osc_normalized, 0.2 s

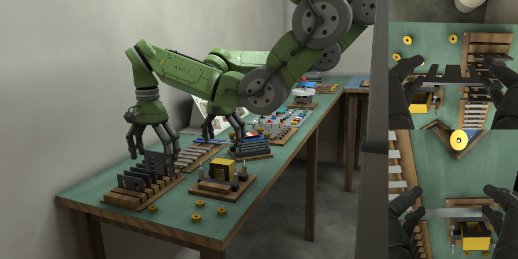R 363 -71 108, 1 -8 -100, -100 -1 -1, 91, tips 18 -54 146, 18 53 147, -18 55 147, -18 -54 147. L 422 230 153, 1 0 -100, 100 0 1, 89, tips 18 53 147, 18 -52 147, -18 -54 147, -18 54 147. Base. Camera -119 898 464, 50 -82 -28, -86 -50 -7

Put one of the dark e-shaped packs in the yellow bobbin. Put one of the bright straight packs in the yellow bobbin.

[-0.184, 0.184, -0.010, 0.094, 0.002, 0.001, -0.45, 0.000, 0.000, 0.000, 0.000, 0.000, 0.000, 0.000, -0.007, -0.004, 0.000, 0.000, 0.000, -0.005, -0.007, -0.001, 0.000, 0.000, 0.000, -0.42, 0.000, 0.000, 0.000, 0.000, 0.000, 0.000, 0.000, 0.000, 0.000, 0.000, 0.000, 0.000, 0.000, 0.000, 0.000]
